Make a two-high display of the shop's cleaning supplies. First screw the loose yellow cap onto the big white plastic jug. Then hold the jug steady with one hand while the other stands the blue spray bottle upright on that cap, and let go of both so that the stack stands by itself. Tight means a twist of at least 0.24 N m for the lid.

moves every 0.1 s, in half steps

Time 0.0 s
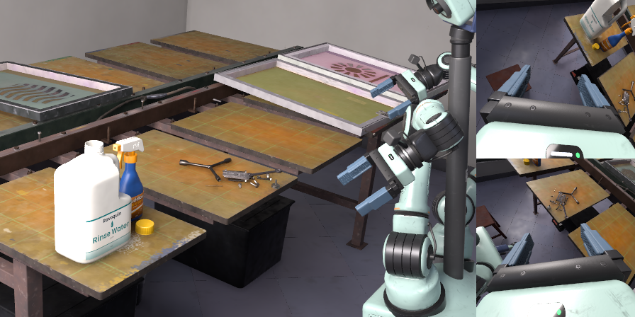C521 R618647762418555482459466585094e719641726 L571648594426566494472477593094e625629669

hold
R500494500e493488489 L500496500
R500482500e483464474 L500482500e498482501
R498464501e474440463 L498464499e498464501
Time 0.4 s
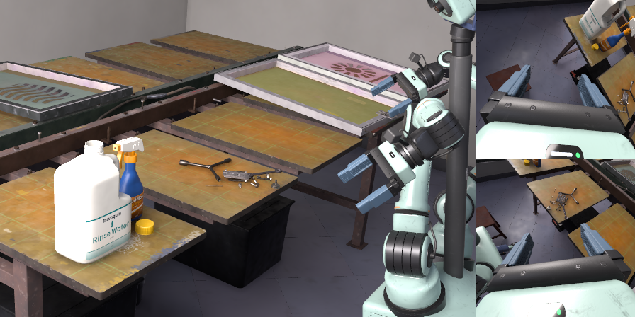C521 R618645762418554482459466585094e717639724 L571646594425566494472477593094e625628669

R498446501e470428461 L496448501e496450501
R495440503e468428467 L495440503e494444500
R498442501e473434473 L498444501e493444502
R499450502e477440478 L500450500501500502500e493444504
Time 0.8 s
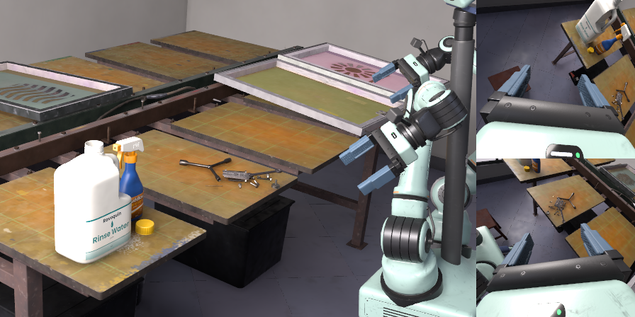C521 R617634762418554482459466585094e711625718 L571635594425566494472477593094e624618669

R500452500e479444479 L500452500e491444503
R500456500e476446476 L500456500500500500500e488444505
R500466500e477450474 L502464501e488446507
R502484499e479462475 L502480499e490458505
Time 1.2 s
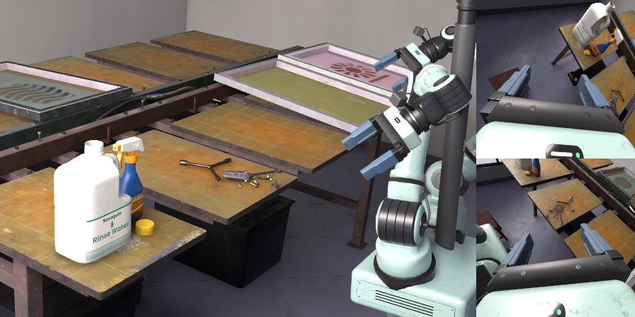C521 R617626762418554482459466585094e707615714 L571627594425566494472476593094e622608669

Re486480483 L502494499
hold
R506500495
L505498497500500500500
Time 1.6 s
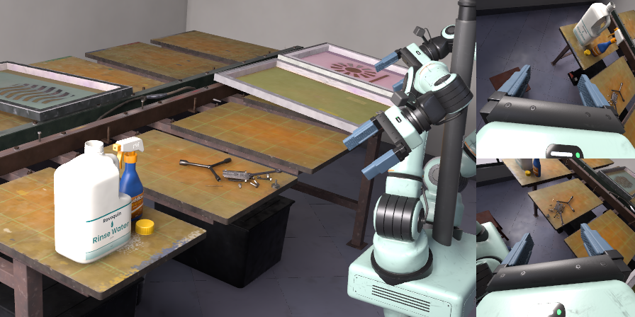C521 R618626761418554482459466585094e705613711 L572627593425566494472476593094e621605670

hold
hold
L487506507
L480514511498502501495
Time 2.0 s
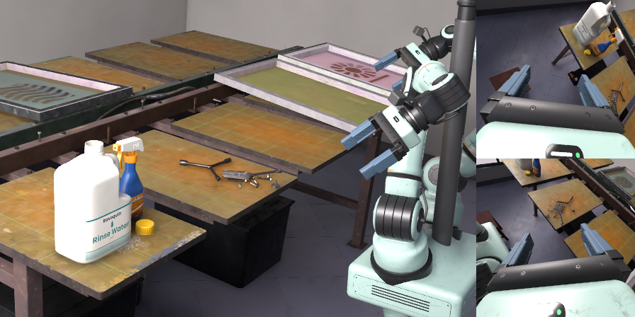C521 R618626762418555482459466585094e705613711 L570628594426566494472477593094e621605670

L457528524497504503500
L432542538494506505497
L414554549494508506500
L408560553493508508496
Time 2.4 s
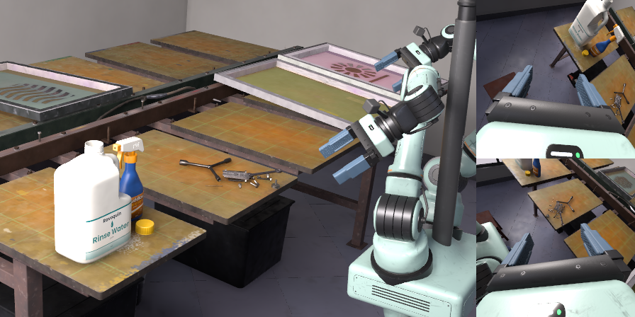C521 R617626762418555482459466585094e705613711 L557636601423564495477479595082e621607675

L406562553493508508500
L406562553493508508496e495510522
L404562554493510508500e494506513
L404562554493510508496e494500505
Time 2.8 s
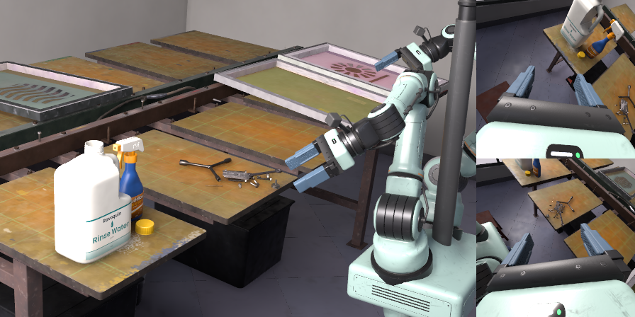C521 R618626762418555482459466585094e705613711 L539648611420560497483483597074e621610680

L404562554493510508500e494496492
L406562555493508508500e491490483
L408560553494508506500e483486474
L411556550494508506500e476482468
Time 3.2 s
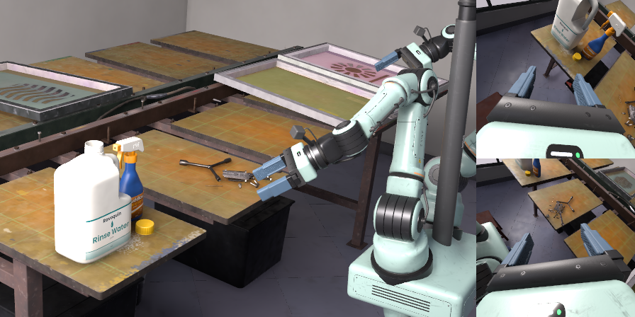C521 R618626762418554482459466585094e705613711 L521659621417556499489486598074e619608677

L429546541496506507500e474484469
L449532528496504505500e478488476
L474516517e485494487
L487504509499502502500e494498494
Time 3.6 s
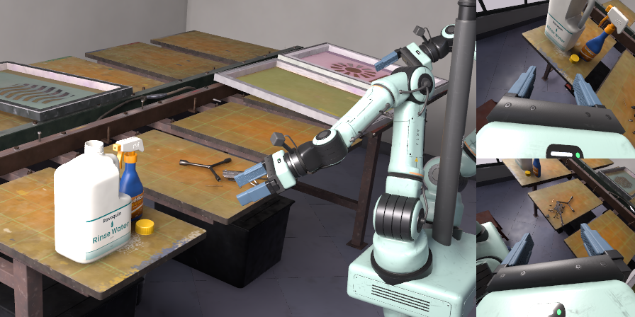C521 R618626762418555482459466585094e705613711 L513665626416554499492488599074e614606673

L497500503
L500500500
hold
hold
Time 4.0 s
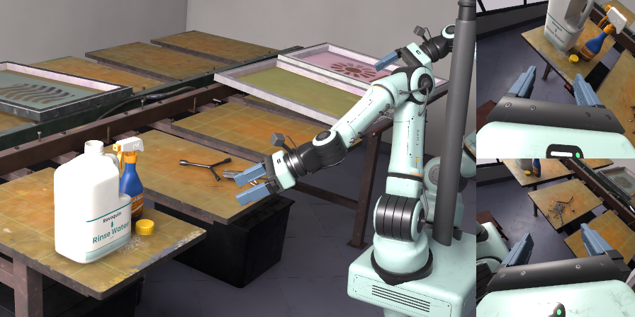C521 R618626762418555482459466585094e705613711 L513665626416553500492488599074e614606673

L498502499
L496510499499500496500
L492522498499500491500e489492480
L487534496496502486500e485486466
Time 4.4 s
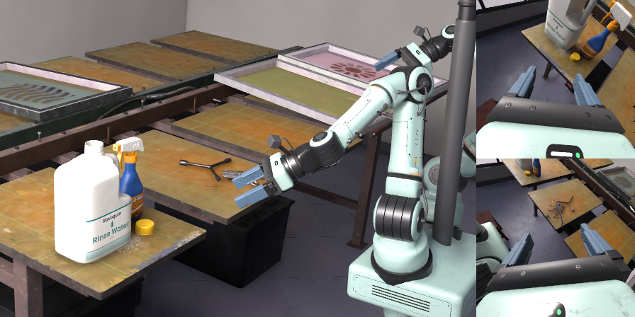C521 R618626762418555482459466585094e705613711 L512668626417556500492489599074e613605671

L480544496495502482500e477484453
L476554497494504479500e470482443
L470558501492504479500e464482433
L465562506489508480500e457484422
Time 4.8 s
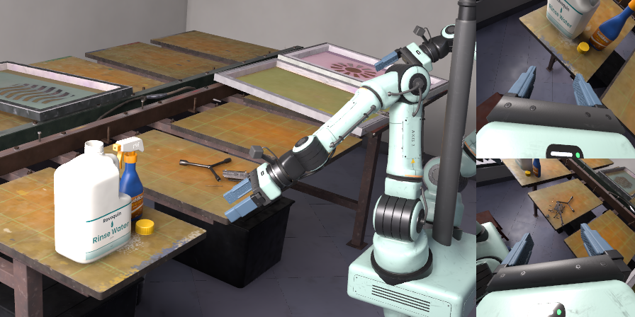C521 R618626762418554482459466585094e705613711 L507678626426567499493495600074e608602661

L456560514486510483500e453490414
L446554519485512489500e447496408
L439544529487512496500e443502407
L432532538489514503500
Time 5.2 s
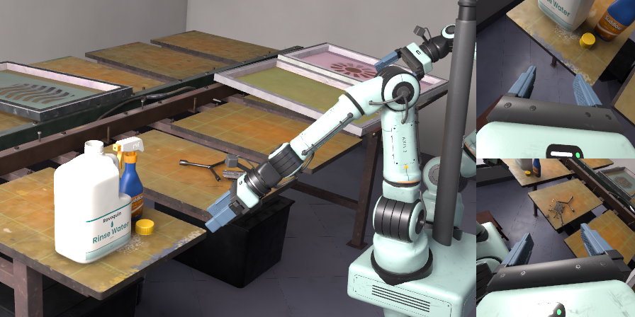C521 R618626762418554482459466585094e705613711 L497688630430571498501504600074e598601644

L425522548491514508500e437518405
L420508557493514515500e435528411
L417492558498510520500
L420478561503508526500
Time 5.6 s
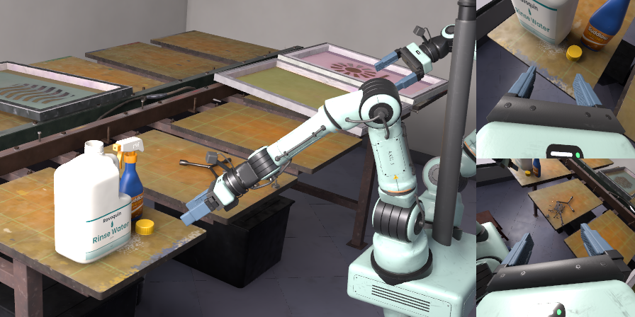C521 R618626762418554482459466585094e705613711 L482689640424564501508508599074e586605626

L425470559506506527500
L433464555510504528500e451540441
L442460545511500526500e455540449
L455462532509498524500e464536455
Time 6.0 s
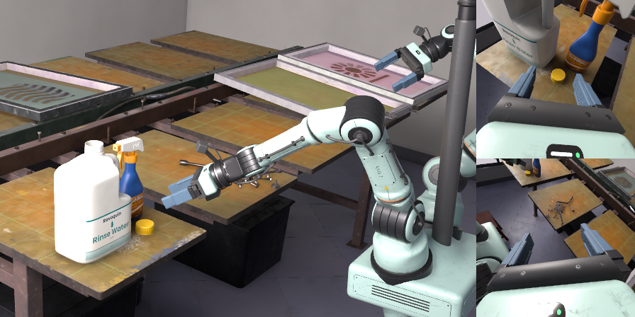C521 R618626762418555482459466585094e705613711 L469683649414550506509504600074e576613615

L465466527509498519500e472530468
L475474520508500515500e480524477
L486484510506500508500e488514486
Le494506492
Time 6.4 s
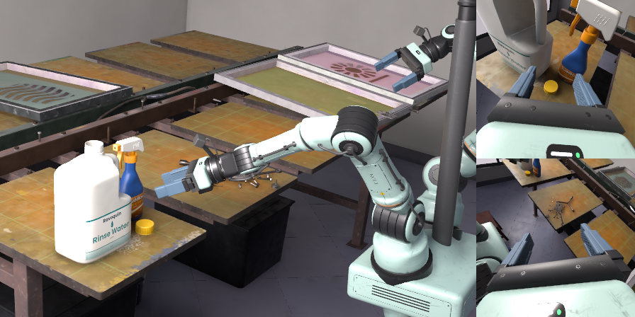C521 R618626762418554482459466585094e705613711 L465678652410543508508500600074e572617610

hold
L499502502
hold
hold
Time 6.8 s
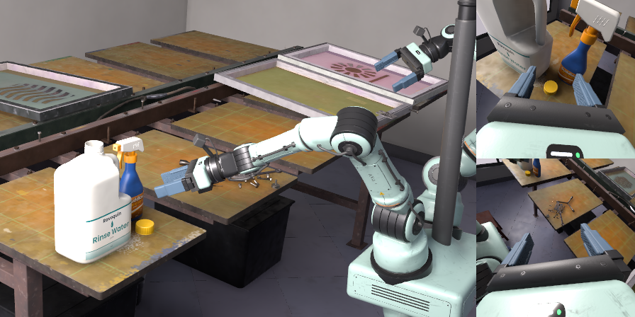C521 R618626762418555482459466585094e705613711 L465678653410542508508500600074e572617610

L500516500
L500534500
L498564499
L498580499
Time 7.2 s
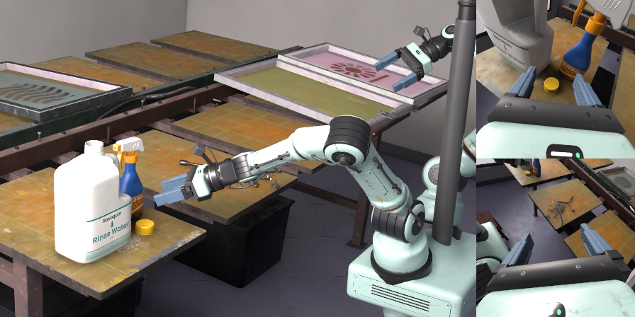C521 R618626762418555482459466585094e705613711 L465686653410543508508500600074e568622607

L501578498
L500556500499500502500
L502530501
hold
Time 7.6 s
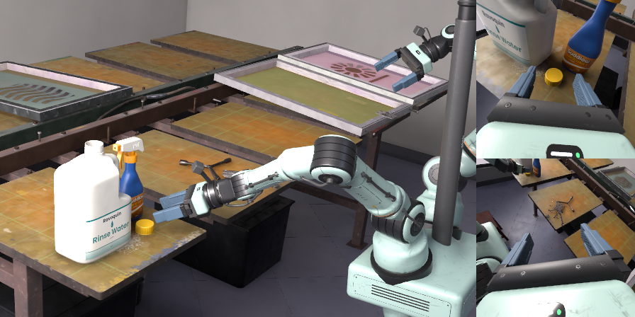C521 R618626762418555482459466585094e705613711 L465696653410542507508500600074e561631602

hold
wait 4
L494506500500498500497
L487512500
L475522501
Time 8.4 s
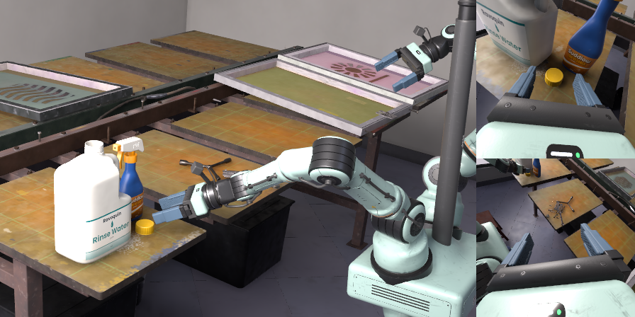C521 R618626762418555482459466585094e705613711 L464697653409542507508500600074e560632602

L466530502
L460534502
L461536505500502500497
L465530504
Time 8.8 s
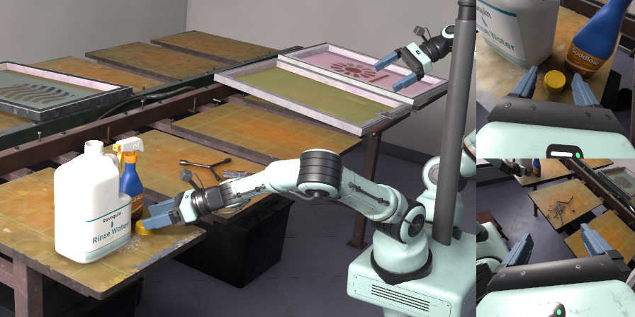C521 R618626762418555482459466585094e705613711 L457703653410542507508500600068e554640601

L474526503
L483516501
L489512501
hold
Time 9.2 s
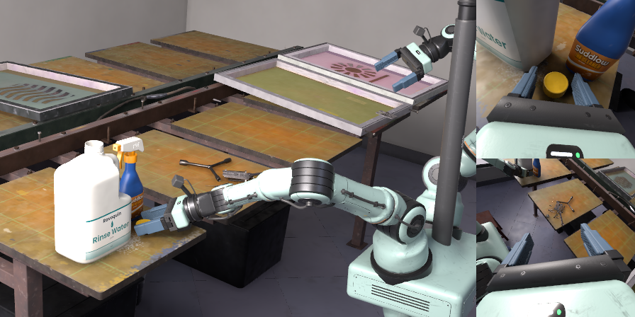C521 R618626762418555482459466585094e705613711 L453706653410542507508501600068e551645602

hold
hold
L500500500502500501460
L500500500502500501460
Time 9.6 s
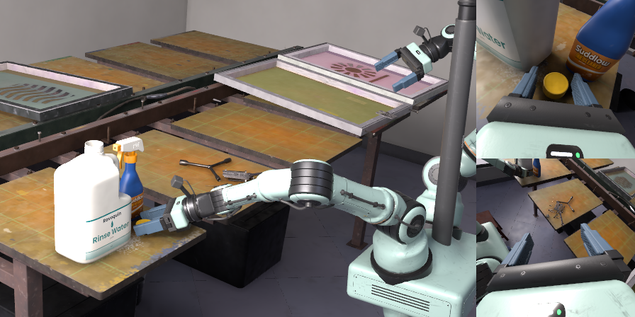C521 R618626762418555482459466585094e705613711 L453707653409542508508500600050e551645602

L500500500500500500460
L500500500500500500490
L500500500500500500490
L500500500500500500490
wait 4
L502490501
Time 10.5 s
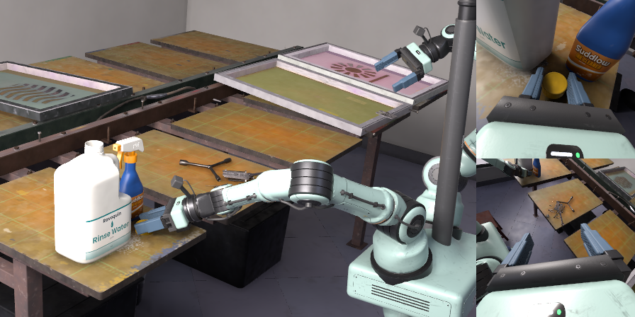C521 R618626762418555482459466585094e705613711 L453707653410542507508500600047e551645601

L504476499500498500500
L508450494500494500500
L510428488500490500500
L510404480500484500500
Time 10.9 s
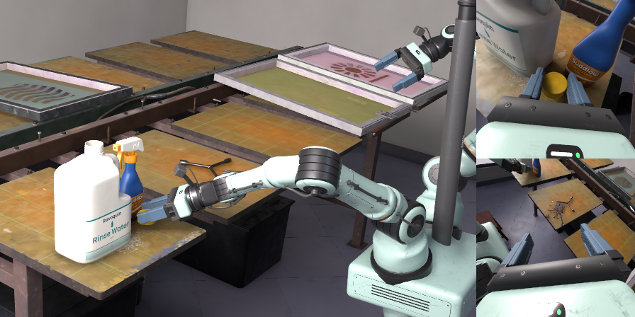C521 R618626762418555482459466585094e705613711 L454696652409542504504500600047e554638603

L508390473500478500500
L502380467500474500500
L495378463500472500500
L487378460500474500500e534454533
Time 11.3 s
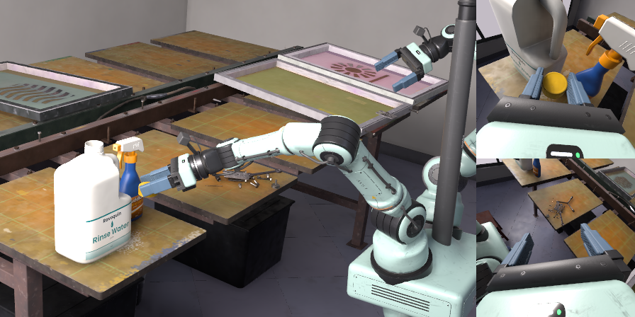C521 R618626762418555482459466585094e705613711 L454674646410542489488500599047e563624611

L479380458500474500500
L471384460500476500500
L462386461500478500500
L456392466500480500500
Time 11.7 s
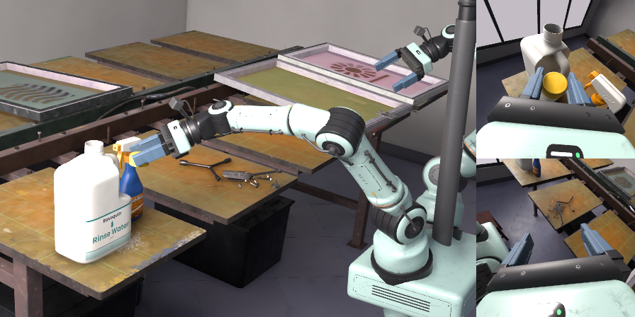C521 R618626762418554482459466585094e705613711 L449652638413542475473500596047e565620615

L455402469500482500500
L463424476500486500500
L474450482500490500500
L486474490
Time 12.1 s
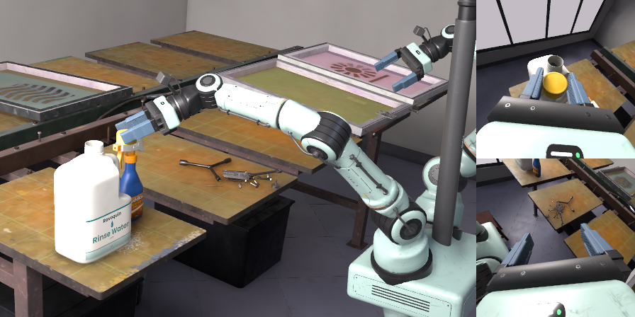C521 R618626762418555482459466585094e705613711 L442639634415543468465500594047e559624619

hold
hold
L500500500
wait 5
L492498498
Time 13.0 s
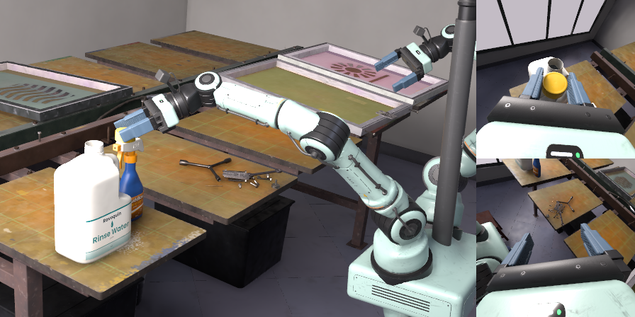C521 R618626762418555482459466585094e705613711 L442638634415542468464500593047e558625619

L483496495
L466494488
L451492481
L443496476
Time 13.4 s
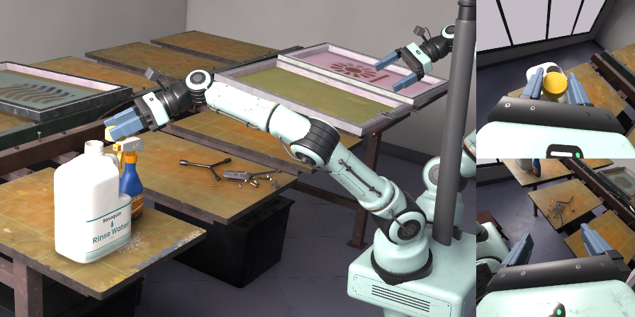C521 R618626762418555482459466585094e705613711 L435637631415543468464500593047e553629621

L442500478
L451504481
L462506486
L478506491
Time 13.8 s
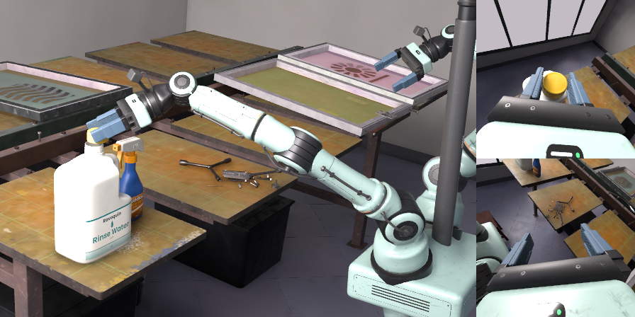C521 R618626762418555482459466585094e705613711 L426638628415543468464500593047e545637628

L487504496
hold
hold
hold
L501500498
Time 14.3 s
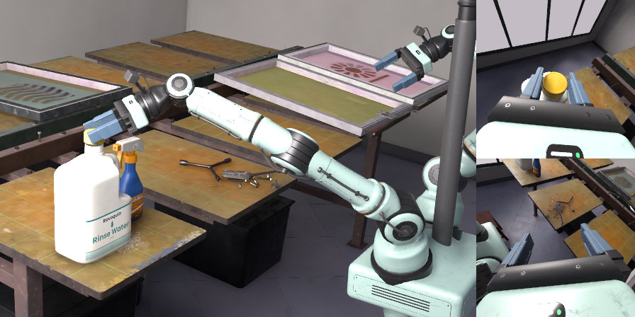C521 R618626762418555482459466585094e705613711 L425638628415542468465500593047e544639630

L502504499
L502508499
L502510499
L501512498498500499500
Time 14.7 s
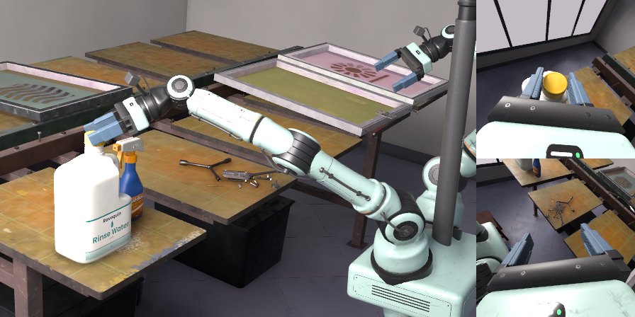C521 R618626762418555482459466585094e705613711 L426639627415542468464500593047e544639629

L500512500
L500514500
L500500500500500500500
hold
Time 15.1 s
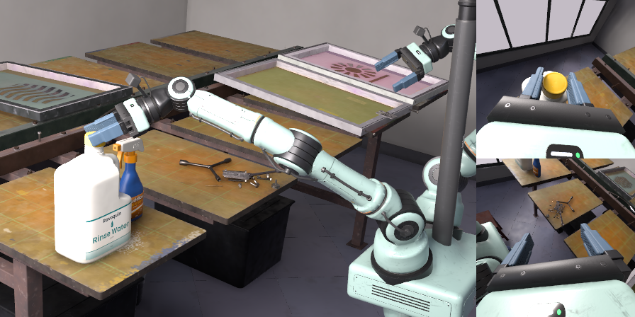C521 R618626762418555482459466585094e705613711 L426640627415541468464500593047e545638627

hold
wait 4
L498504499
L498506499
L500510500
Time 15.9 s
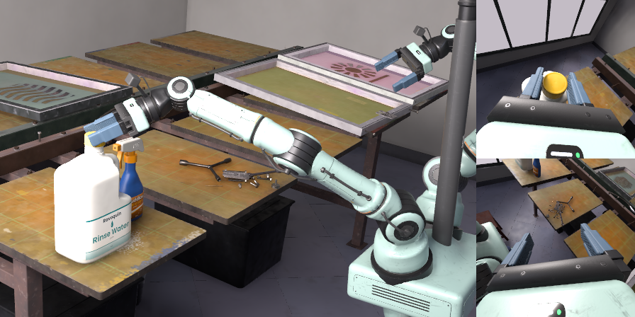C521 R618626762418554482459466585094e705613711 L426640627415541468465500593047e545638628

L500512500
hold
L498510499499500496500
hold
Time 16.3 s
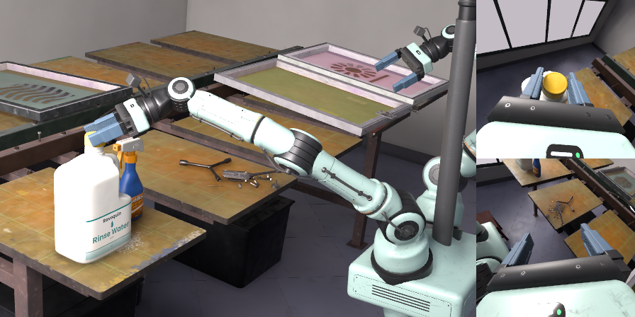C521 R618626762418554482459466585094e705613711 L426640627415541468464500593047e545638627

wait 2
L498510501
L499510502
hold
L500510500
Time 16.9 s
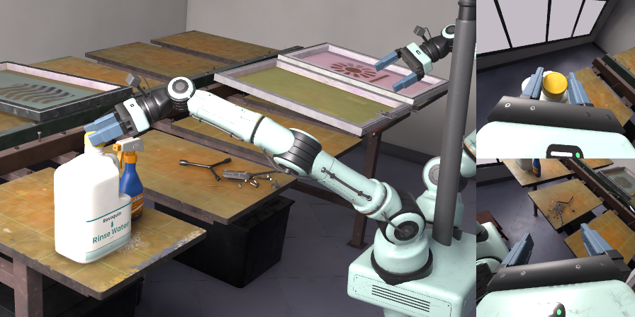C521 R618626762418554482459466585094e705613711 L426640627415541467464500593047e545638627

L501510498
hold
hold
L497510497
hold
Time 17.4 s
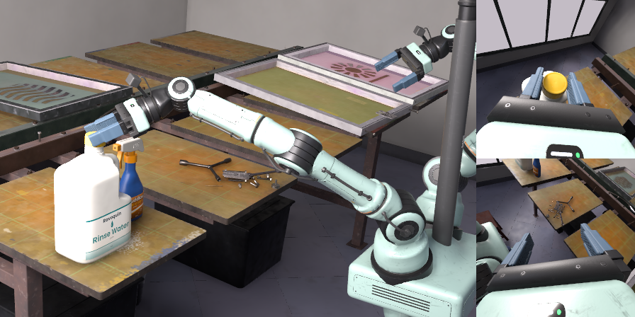C521 R618626762418554482459466585094e705613711 L426640627415541468465499594047e545638627

L495510494
L495508496
L492510498
L492510500
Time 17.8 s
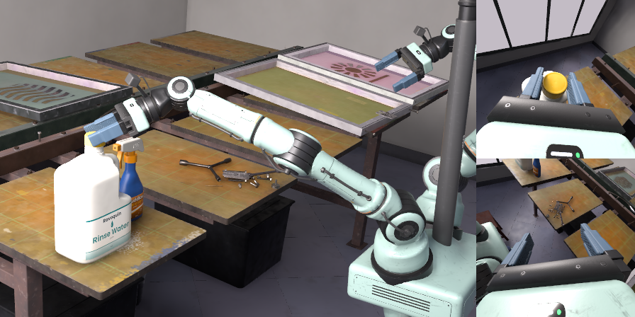C521 R618626762418554482459466585094e705613711 L426640627415542468465500594047e544639628

hold
L498510501
hold
L499512504
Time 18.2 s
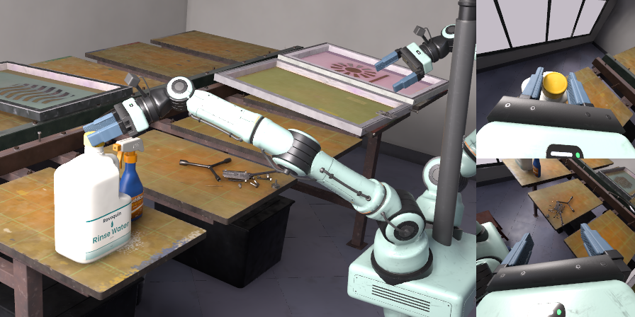C521 R618626762418554482459466585094e705613711 L425640627415541468464500593047e544639628

L500512506
L502510507
L503506503
L501500498
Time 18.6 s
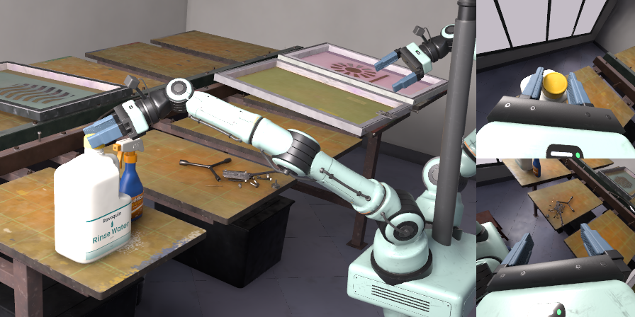C521 R617626762418555482459466585094e705613711 L425641628415542467464501593047e544639628

L501502498
L500506500
L500510500
L500510500
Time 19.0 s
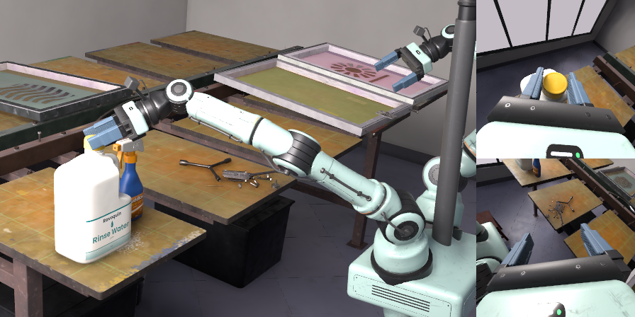C521 R618626762418555482459466585094e705613711 L425642628415542468464500593047e544639627

L500508500499500502500
L500508500
L501510498
L500510500
